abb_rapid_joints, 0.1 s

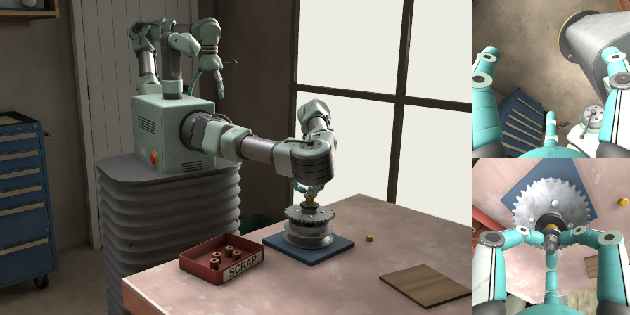R joints 75 82 -59 138 -125 128 -114, 294 -366 167, -1 0 -100, 56 -83 -1, 24, tips 0 -20 133, 17 10 133, -17 10 132. L joints -8 136 45 120 -71 108 -73, 291 248 398, 0 0 -100, 0 -100 0, 142, tips 0 82 147, 71 -41 147, -71 -41 147. Torso joints 312. Base. Camera -576 -1396 636, 50 83 -26, 86 -51 0
T_ROB_R: MoveAbsJ [74.6,81.8,-58.9,137.7,-125.1,128.1,-113.6], vmax, fine, tool0;
T_ROB_R: g_MoveTo 23.6;
T_ROB_R: Set_thumb [0.0,-20.2,132.7];
T_ROB_R: Set_index [17.3,9.6,132.8];
T_ROB_R: Set_middle [-16.7,9.9,132.2];
T_ROB_L: MoveAbsJ [-8.3,135.7,44.7,119.8,-70.8,107.8,-72.8], vmax, fine, tool0;
T_ROB_L: g_MoveTo 142.1;
T_ROB_L: Set_thumb [0.0,82.0,146.6];
T_ROB_L: Set_index [71.1,-41.0,146.5];
T_ROB_L: Set_middle [-71.1,-41.0,146.5];
Set_torso [311.9];
Set_base [0.0,0.0,0.0];

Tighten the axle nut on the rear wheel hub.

T_ROB_R: MoveAbsJ [76.5,82.0,-61.1,138.0,-124.8,127.2,-143.8], vmax, fine, tool0;
T_ROB_R: g_MoveTo 18.5;
T_ROB_R: Set_thumb [0.0,-15.2,132.8];
T_ROB_R: Set_index [13.3,7.6,132.8];
T_ROB_R: Set_middle [-13.7,7.9,133.2];
Set_base [0.1,0.2,0.0];
